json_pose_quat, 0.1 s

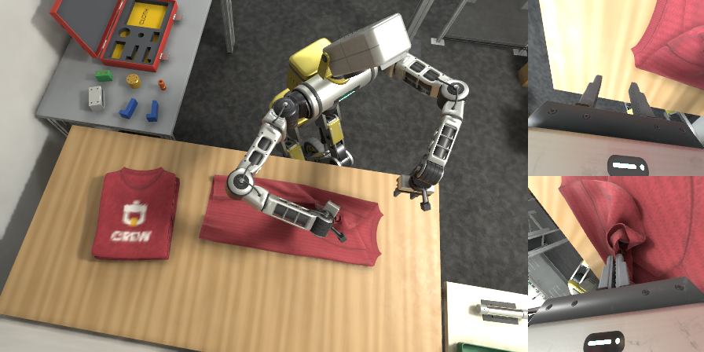R 377 -240 848, -19 52 -83, 29 -78 -56, 3. L 492 0 913, 0 0 -100, -70 -71 0, 49. Base. Camera 517 -652 2104, -29 22 -93, 58 82 1
{"right": {"position": [0.377, -0.240, 0.848], "rotation": [0.286, -0.942, -0.167, 0.048], "gripper": 0.003}, "left": {"position": [0.492, 0.000, 0.913], "rotation": [0.001, -0.925, 0.380, 0.000], "gripper": 0.049}, "base": [0.000, 0.000, 0.000]}

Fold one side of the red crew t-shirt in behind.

{"right": {"position": [0.383, -0.250, 0.833], "rotation": [0.326, -0.929, -0.164, 0.057], "gripper": 0.004}}
